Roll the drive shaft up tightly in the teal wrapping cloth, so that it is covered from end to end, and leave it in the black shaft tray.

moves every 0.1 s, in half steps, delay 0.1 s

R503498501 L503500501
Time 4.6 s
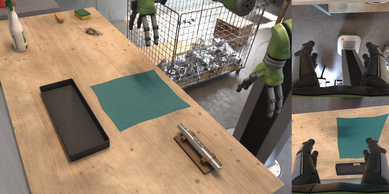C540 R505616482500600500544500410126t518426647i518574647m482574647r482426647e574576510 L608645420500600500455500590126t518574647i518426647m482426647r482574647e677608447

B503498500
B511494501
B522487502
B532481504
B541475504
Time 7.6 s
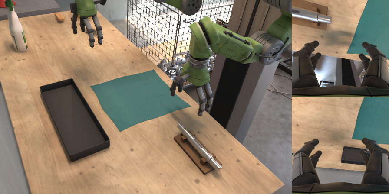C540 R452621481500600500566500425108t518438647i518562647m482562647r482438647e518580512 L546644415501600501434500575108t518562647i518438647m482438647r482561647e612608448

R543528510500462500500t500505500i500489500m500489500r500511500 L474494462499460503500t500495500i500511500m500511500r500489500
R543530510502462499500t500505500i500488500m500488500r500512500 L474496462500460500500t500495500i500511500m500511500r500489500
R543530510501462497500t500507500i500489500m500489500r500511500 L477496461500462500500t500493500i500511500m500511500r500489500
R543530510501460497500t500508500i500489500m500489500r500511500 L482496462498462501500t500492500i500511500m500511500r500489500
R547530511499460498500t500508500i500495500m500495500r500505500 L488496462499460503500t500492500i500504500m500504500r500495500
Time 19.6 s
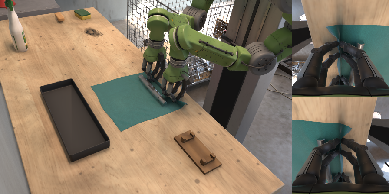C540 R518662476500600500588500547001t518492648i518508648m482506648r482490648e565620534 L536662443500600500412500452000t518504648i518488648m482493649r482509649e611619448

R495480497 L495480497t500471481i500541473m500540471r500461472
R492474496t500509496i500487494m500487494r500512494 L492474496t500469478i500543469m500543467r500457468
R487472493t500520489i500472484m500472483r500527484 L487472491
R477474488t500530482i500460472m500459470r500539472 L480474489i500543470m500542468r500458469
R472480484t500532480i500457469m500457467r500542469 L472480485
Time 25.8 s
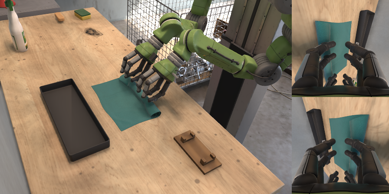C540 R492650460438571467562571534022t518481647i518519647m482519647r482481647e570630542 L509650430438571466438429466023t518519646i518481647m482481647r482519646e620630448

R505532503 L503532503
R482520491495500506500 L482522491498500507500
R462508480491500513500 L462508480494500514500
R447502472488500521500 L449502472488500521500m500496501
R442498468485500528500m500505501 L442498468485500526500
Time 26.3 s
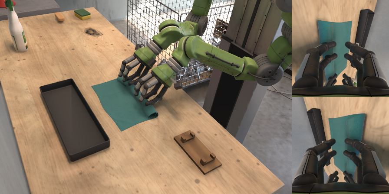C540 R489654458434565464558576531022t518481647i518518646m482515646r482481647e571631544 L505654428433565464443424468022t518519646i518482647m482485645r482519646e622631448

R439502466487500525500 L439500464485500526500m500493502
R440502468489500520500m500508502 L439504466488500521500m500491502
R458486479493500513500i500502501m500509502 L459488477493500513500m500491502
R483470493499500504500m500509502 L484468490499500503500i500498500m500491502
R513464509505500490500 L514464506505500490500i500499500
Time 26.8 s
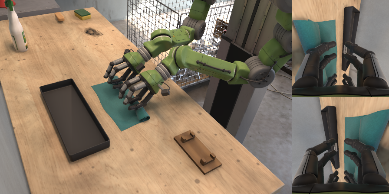C540 R475651451424551459545586524023t518481647i518519647m482521647r482481647e568633538 L491651421425551459455414475023t518519646i518481647m482479647r482519646e615634448

R538476520512500477500m500499500 L538474520512500477500m500501500
R548496525518500469500m500497499 L548496527516500470500m500504499
R543510522518500469500m500496499 L543510524516500470500
R525512513511500480500 L525512513511500480500
hold
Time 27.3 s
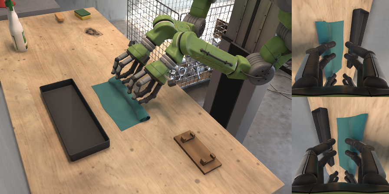C540 R484649456437569466561572533023t518481647i518519647m482520647r482481647e567630537 L501649426436569465440427467023t518519646i518481647m482480647r482519646e614631448

R501500502501500497500
hold
R503498501
hold
hold
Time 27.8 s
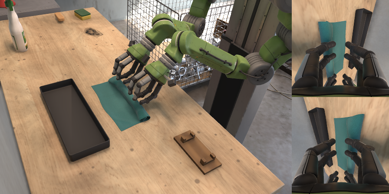C540 R485650456438571466562571533023t518481647i518519647m482519647r482481647e566630536 L501650426438570466438429466023t518519646i518481647m482481647r482519646e613630448

hold
R503498501
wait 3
R497518499 L498518501
R490534495501500502500 L491534497
R475528487496500508500 L475528487497500505500
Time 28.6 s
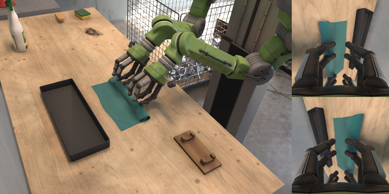C540 R484652456438571466562571534023t518481647i518519647m482519647r482481647e566630536 L500653426438570466438429466023t518519646i518481647m482481647r482519646e613630448

R460508479492500515500 L459508477494500514500
R449500472488500523500 L447500470488502523500
R442498468485500528500i500500499m500504502 L442498468484500528500m500496501
R435502466487500525500m500505502 L437504465485500526500m500494502
R430506463489500518500i500501500m500507502 L432508462489500520500m500492502
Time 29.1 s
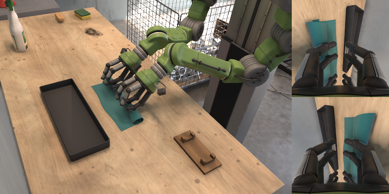C540 R470653448426555460548584526022t518481647i518518646m482515646r482481647e563633532 L486653418426554460452416474021t518519646i518482646m482486645r482519646e608633448

R427510460493500511500 L427510460m500492502
R432504464497500505500m500507501 L432504462m500492502
R457484476m500507501 L457484476m500492502
R486462494502500499500 L487466491499500498500m500493501
R525458513507500489500m500502500 L525460513505500490500m500497500
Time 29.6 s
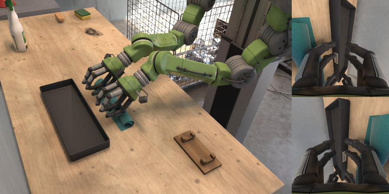C540 R456652441424551459545586524023t518481647i518519647m482521647r482481647e555633523 L473652411424551459455414475023t518519646i518481647m482478648r482519646e596633446

R555472529512500477500m500498500 L556472531512500477500m500502499
R569496535516500470500m500497499 L568494538516500470500m500504499
R563510533516500470500m500497499 L561510534516500470500m500504499
R538512520512500479500 L538512520511500480500
R513506507
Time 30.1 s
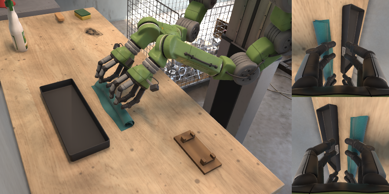C540 R470649448436569465561572533023t518481647i518519647m482520647r482481647e557630525 L486649418436569466440427467023t518519646i518481647m482480647r482519646e598630447

R503502501501500497500 L501502502m500501500
R503500501
hold
hold
hold
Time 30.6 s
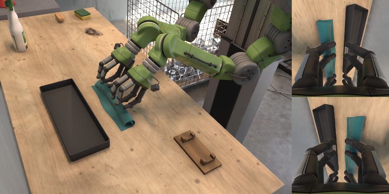C540 R470649448438571466562571533023t518481647i518519647m482520646r482481647e557629525 L486650418437570466438429466023t518519646i518481647m482481647r482519646e599629447

hold
L502498499
hold
hold
hold
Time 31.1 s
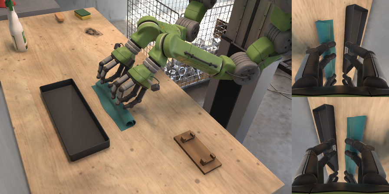C540 R470649448438571466562571534023t518481647i518519647m482520646r482481647e557629525 L486649418438570466438429466023t518519646i518481647m482481647r482519646e599629447

hold
R503518501 L505518503
R503534501 L503536501
R491530497499500503500 L490530495499500503500
R477512488496500508500 L477510488496500508500
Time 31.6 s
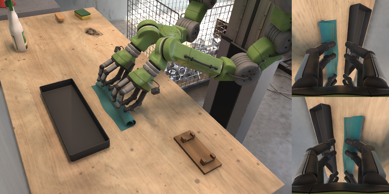C540 R470654448438571466562571533023t518481647i518519647m482518646r482481647e558630525 L486654418437570466438429466023t518519646i518481647m482483646r482519646e600630447

R467502481493500513500m500502501 L467502483493500513500
R462498478491500518500 L462500478491500518500m500496501
R458500479488500523500m500505502 L459498477488500521500m500495501
R458500479488500523500m500506502 L459500477488500523500m500494502
R460502479489500520500m500507502 L459502477489500520500m500493502
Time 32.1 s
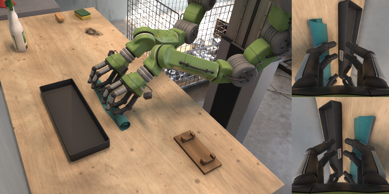C540 R461653443429559461552581528022t518481647i518519646m482515645r482481647e555632524 L477653413429559461448419472022t518519646i518482646m482485645r482519646e597632447

R462502478492500515500m500508502 L460500479490500516500m500492502
R473484487495500510500m500507502 L474484485
R488468495m500507502 L489468493497500505500
R500470500m500503501 L497468499m500495501
Rm500498499 Lm500501500
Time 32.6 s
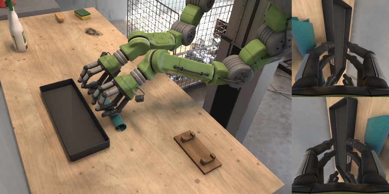C540 R453649439424550459544586524022t518481647i518519646m482523648r482481647e553632521 L470649409424550459456413476023t518519646i518481647m482478647r482519646e593632446

Rm500496499 Lm500503499
Lm500504499
Rm500498499
hold
R500498500
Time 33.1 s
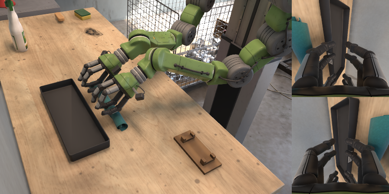C540 R454648439424550459544587524022t518481647i518519646m482519647r482481647e553632521 L470648409424550459456413476023t518519646i518481647m482480647r482519646e593632446

L500498500
R501498502
hold
hold
hold
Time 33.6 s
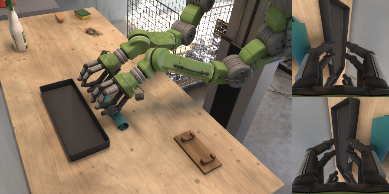C540 R454648439424550459544587524022t518481647i518519646m482519646r482481647e552632521 L470648409424550459456413476023t518519646i518481647m482480647r482519646e592632446

hold
R505496503507500487500t500497500i500503500m500503500r500497500 L507496502507500487500t500504500i500496500m500497500r500504500
R510492505513500475500t500491500i500509500m500509500r500491500 L510492505513500475500t500509500i500491500m500491500r500510500
R513488507518500469500t500489500i500511500m500511500r500489500 L511488507516500470500t500511500i500489500m500489500r500511500
R513490507518500469500 L513492507517500467500i500492500
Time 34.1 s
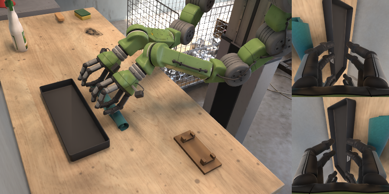C540 R455648440430560462553580529032t518475647i518524647m482524646r482476647e550630519 L471647410430560462448420471034t518525646i518476647m482476647r482524646e590630445

R515494508518500469500 L517492507517500467500
R518496509517500467500 L519494509517500467500
R520498511517500467500 L521498512517500467500
R523498512517500467500 L523500514517500467500
R523502514517500467500 L523502514518500469500
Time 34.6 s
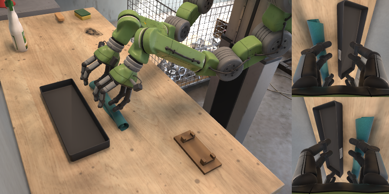C540 R459647442450582473572557539045t518469647i518530647m482530646r482470647e543623512 L476647412450582473428443461045t518531646i518470647m482469647r482530646e580622443

R523502512518500469500 L523504512518500469500
R520504511518500469500 L520506511517500467500
R517506507518500469500 L515506508517500467500
R510510505517500467500 L510508505517500467500
R506510505517500467500 L507510502516500470500
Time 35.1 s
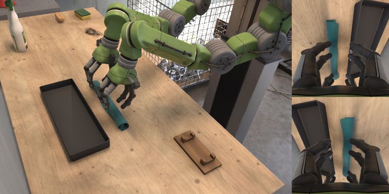C540 R465650445477597488585526546045t518469647i518530647m482530646r482470647e533612504 L481650415477597488415474454045t518531646i518470647m482469647r482530646e568612439

R503510503516500472500 L504510501515500472500
R503508501514500477500 L503510501513500475500
R503506501508500485500 L503504501508500485500
hold
hold
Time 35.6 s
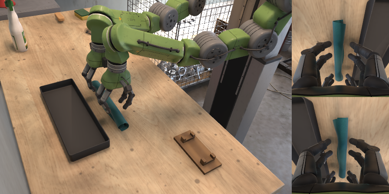C540 R465652446495600497588506548045t518469647i518530647m482530646r482470647e525604498 L482652416494600497412494452045t518531646i518470647m482469647r482530646e560604436

L503496501500500500500
L503498501
hold
R502502499 L502504499
R504512501 L503514501
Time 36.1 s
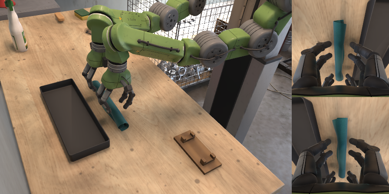C540 R466652446495600497588506548045t518469647i518530647m482530646r482470647e526605498 L482652416495600497412494452045t518531646i518470647m482469647r482530646e559604436

R505526503 L505526503
R506538505 L505536503
R505540503 L503540503
R503534501500502500500 L503534501
R502524499 L503524501
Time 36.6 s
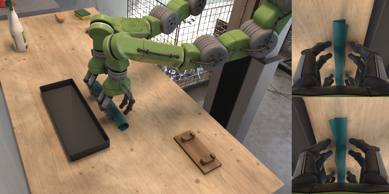C540 R466660446495600497588506548045t518469647i518530647m482530646r482470647e526608499 L482660416495600497412494452045t518531646i518470647m482469647r482530646e560608436

R503512501 L502512499
hold
hold
hold
hold
hold
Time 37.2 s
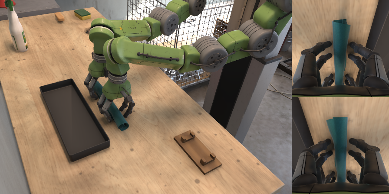C540 R466663446495600497588506547045t518469647i518530647m482530646r482470647e527609499 L482663416495600497412494452046t518531646i518470647m482469647r482530646e561609436

Rt500506500i500495500m500495500r500506500 Lt500495500i500506500m500506500r500495500
Rt500512500i500489500m500489500r500512500 Lt500489500i500511500m500511500r500489500
Rt500512500i500488500m500488500r500513500 Lt500488500i500512500m500512500r500488500
Rt500503499i500496499m500496499r500505498 Lt500498499i500504499m500504499r500496499
Rt500513495i500482494m500482494r500519493 Lt500488496i500518493m500519493r500483494
Rt500523490i500469485m500467485r500533484 Lt500478490i500532484m500534484r500468484
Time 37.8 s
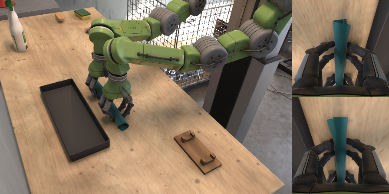C540 R466663446495600497588506547025t518480646i518520646m482522646r482479647e527609499 L482663416495600497412494452026t518521646i518479646m482477647r482521646e561609436

Rt500527487i500463480m500460479r500540478 Lt500472487i500540478m500542477r500459478
Rt500526487i500463480r500540478
Rt500522490i500467484m500465483r500535482 Lm500540478
Ri500468484 L503498501
L503498501500502500500i500537479r500460479
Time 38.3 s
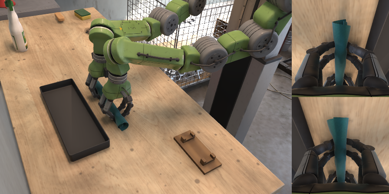C540 R466663446495600498588506547019t518484645i518518645m482521646r482480646e527609499 L482663416494600497412494452019t518517645i518482646m482480646r482520646e561609436

Ri500469485m500466484r500534483 Lt500476488m500539479r500461479
R501500502t500520490m500467484 Li500536480m500538480r500462480
Rt500520491i500470486m500467485r500533484 Lt500477489
Ri500471486m500468485 L502500499i500535481m500537481
Rt500519491 Lr500463481
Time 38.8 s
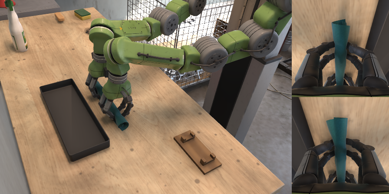C540 R466662446494600498588506547018t518484645i518518645m482521646r482480646e527609499 L482662416494600497412494453018t518517645i518483646m482480646r482521646e561609436

R503496501t500519492r500532485 L502494499t500479490i500534482m500536482r500464482
R503486501i500472487 L503484501i500533482m500535482
R500468500t500519492 L500468500
R497444499t500519492m500469486r500532485 L497446499
R484430490497500503500t500518492i500474488m500470487r500531485 L487434491497498503500m500536482
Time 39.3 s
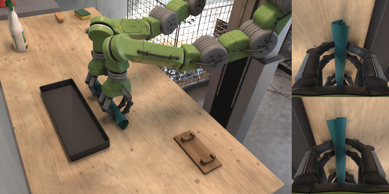C540 R466658446495600498588506547018t518484646i518517645m482521646r482480647e526607499 L482657416495600497412494453018t518516645i518482646m482480646r482520646e560607436

R464436480495498506500t500517493i500476490m500471488r500530486 L469438480495498506500
R446452467494498508500t500516493i500478490m500473488r500528487 L450456467496498508500i500533483m500535483r500465483
R433468458493498511500t500515494i500479491m500474489r500527488 L435472459495498510500
R428482455493498511500t500514494i500480492m500476490r500525489 L430486457493498511500
R428484457493498511500t500513495i500481493m500477491r500524490 L431490459493498513500
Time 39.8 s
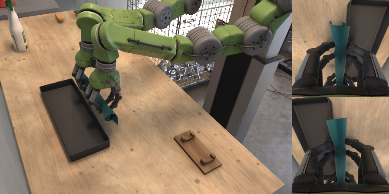C540 R452648437488599494587513548017t518484646i518517645m482521647r482480647e517598492 L468648407488599493413487452018t518516645i518483646m482480646r482520646e550598432

R431488459491498511500i500482493m500478491 L433494460493498513500t500480491i500532483
R433492460490500514500t500512495r500523490 L433498460494498514500r500466483
R441502464491500513500i500483494m500479492r500522491 L441506464493498513500
R453512470493500511500t500511496 L456516472493500513500m500535483r500466484
R471512482494498508500i500484494r500521491 L472516484495500510500i500531484m500534484r500467484
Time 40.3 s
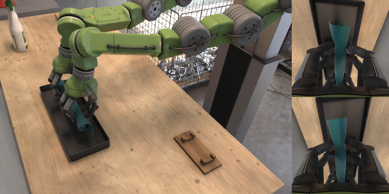C540 R436649427480598490585522548018t518484646i518517646m482521647r482480647e508588485 L452649398481597489415478452018t518516645i518483646m482479646r482520646e540589427

R489502493m500480492 Lt500481491
Rr500521492
R508492504496500501500i500485494r500520492 Lr500467485
Ri500485495m500481493 L508496504t500482492m500533484r500468485
Rt500510497i500486495 Li500530485
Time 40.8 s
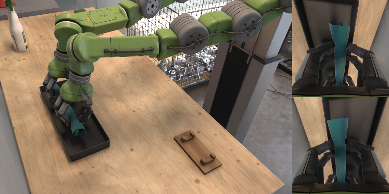C540 R433652426478597488584526548017t518484646i518517646m482521647r482480647e506585484 L449651396477597488416474452017t518516645i518483646m482479646r482520646e538587426

Rm500482493r500519493 Lm500533485
Rt500509497 Lr500468486
Ri500487496m500482494r500518494
R506492505t500508497i500488496m500484494r500517494 Li500529485r500469486
Ri500489496r500516494 Lt500482492m500532485
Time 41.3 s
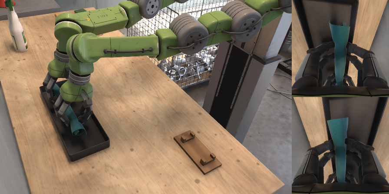C540 R432652425477597488584526548017t518484646i518517646m482522648r482480648e506585484 L449651396477597488416474452017t518516645i518483646m482479646r482520646e538587426

Rt500507498i500490497m500485495r500515495
Rt500506498i500491497m500486495r500514495
Rm500487496r500513495
Rt500505498i500492498r500513496 Li500529486
Ri500493498m500488496r500512496
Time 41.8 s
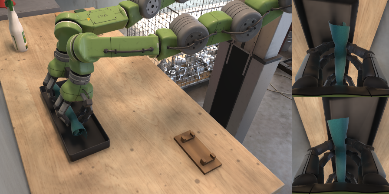C540 R432651425477597488584526548018t518484646i518517646m482522648r482480648e506585484 L449651396477597488416474452017t518516645i518483646m482479646r482520646e538587426

Rt500504498m500489496r500511496
Ri500494498 Lt500483492
Rt500504499m500490497r500510497
Ri500493498m500489496r500511496 Lm500532486
Rt500506498i500491497m500487495r500513495
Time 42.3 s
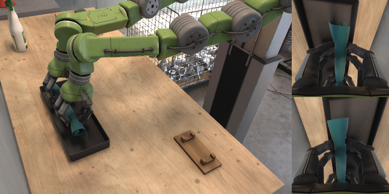C540 R432651425477597487584526548018t518484646i518518646m482522648r482480648e506585484 L449651396477597488416474453017t518516645i518483646m482479646r482520646e538587426

Rm500487496r500513496
Rt500505498i500493497m500488496r500511496
Rt500504499i500493498m500489497
Rr500510497
Li500528486
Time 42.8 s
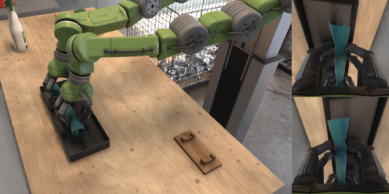C540 R432651425478597487584526548018t518484646i518518646m482522648r482480648e506585484 L449651396477597488416474452017t518516645i518483646m482479646r482520646e538587426

Ri500494498 Lm500531486r500470487
Rt500503499i500495499m500491497r500509497 Lt500484493
Rt500502499i500496499m500492497r500507497
Ri500497499m500493498r500507498
Rt500499500i500501500m500497499r500502499 Li500527487
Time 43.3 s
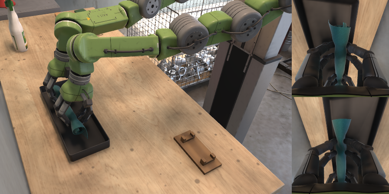C540 R432651425477597487584526548012t518486646i518514646m482516646r482486645e506585484 L449652396477597487416474452011t518513644i518487644m482479647r482520646e538587426

R508502506t500497501i500503501m500501501r500497501 Lt500489496i500519492m500526489r500474490
hold
hold
hold
Lt500490496i500518493m500525490r500475491
R506510505 L508506504i500517493m500524491r500477491
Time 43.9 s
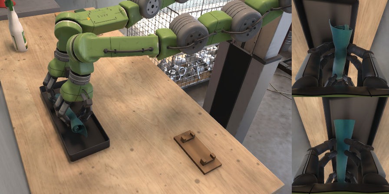C540 R432651425478597487584526548018t518483647i518517646m482517647r482483646e506585484 L449651396477597487416474453012t518514645i518486645m482479647r482520647e538587426

R508530506 L510526505t500491497i500516494m500523492r500478492
R510528505 L510526505t500492497i500515494m500522492
L507512502i500515494m500521492r500480493
L503494501t500493498i500514495m500519494r500481494
Lt500495498i500512496m500517495r500483495
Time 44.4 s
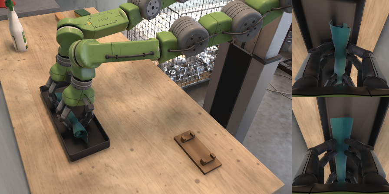C540 R433656425478597487584526548018t518483647i518517646m482517647r482483646e506587484 L450656396477596488416474452013t518514645i518485646m482480647r482520646e539589426

Li500511496m500516495r500484495
L505496503500500500500t500496499i500509497m500514496r500487497
R506496505t500498500i500501500m500501500 Lt500498500i500506498m500511497r500489498
R504494505t500493500i500507500m500506500r500493500 L505502503t500499500i500505498r500490498
R504488507t500488500i500512500m500512500r500487500 L508508504497500499500m500509498r500491498
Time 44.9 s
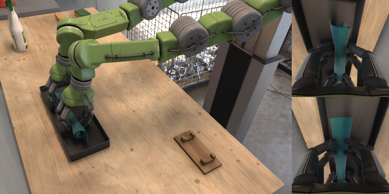C540 R433656425478597487584526548019t518482647i518517646m482518647r482482647e506587484 L449656396477597488416474452015t518515646i518484647m482479647r482521647e539588426

R504486507r500487500 L508514506t500499499i500504498r500492498
Rr500493500 L508514506i500504498m500508498
R504494505 L508512506t500499499m500507498r500493498
Rr500501500 L508510504i500505498
L507504502t500498499i500507498m500508498r500491497
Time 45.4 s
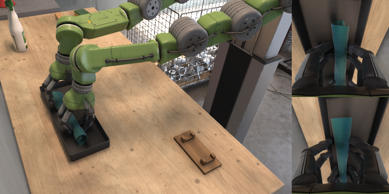C540 R433654426478597487584526548042t518471647i518529647m482529647r482470647e506587484 L450660397477597487416474452020t518516646i518481647m482480647r482522648e538589427

Lt500496499i500509497m500510497r500488497
Lt500494498i500512496m500512496r500486495
Lm500513496r500485495
Lm500512497r500486496
hold
R506496505
R510496505 Li500511497m500511497
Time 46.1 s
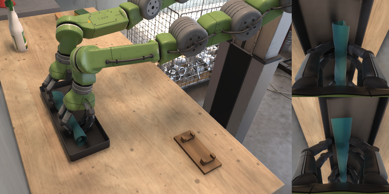C540 R433654426478597487584526548042t518471647i518529647m482529647r482471647e506587484 L450661397477597487416474452019t518516646i518482647m482480647r482522648e538589427

R510496505 Li500510497r500487497
Lt500495499
Lm500510497r500488497
R503496503 Lt500496498i500509497
Lt500497499i500507498m500508498r500489497
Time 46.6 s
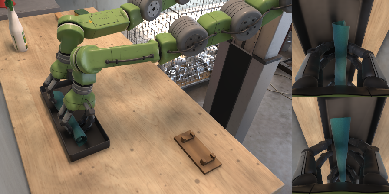C540 R434654426478597487584526548042t518471647i518529647m482529647r482471647e507588485 L450661397477597487416474452019t518517647i518482647m482481647r482522648e538589427

Li500506498m500507498r500491497
L507500502t500498499i500505498m500506498
L505498503t500503500i500499499m500500499r500497498
L505496503t500510500i500491500m500492500r500505499
Lt500513500i500487500m500488500r500508499
L504494501i500487500m500488500r500508499
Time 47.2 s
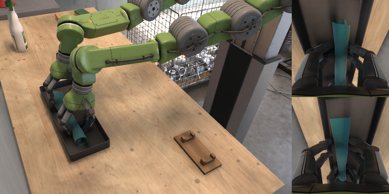C540 R433654426478597487584526548042t518471647i518529647m482529647r482471647e507588485 L450661397477597487416474452029t518523647i518479647m482478646r482525647e538589427

Li500489500m500490500
Li500491500m500492500r500502500
L505498503i500493500m500494500
L504496501
R505496503 L504490501
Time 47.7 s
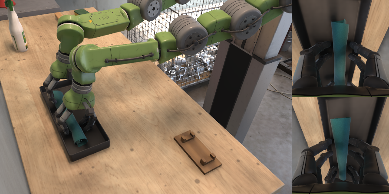C540 R433654426478597487584526548042t518471647i518529647m482529647r482471647e507588485 L450660396477597487416474452048t518531647i518467646m482467646r482531647e538588426

R505492503 L505482503
R505486503 L505468503i500502501m500502501
R506478505 L507460502i500504500m500504500
R508468506 L507454502m500504500
R514462512 L514452504i500503500
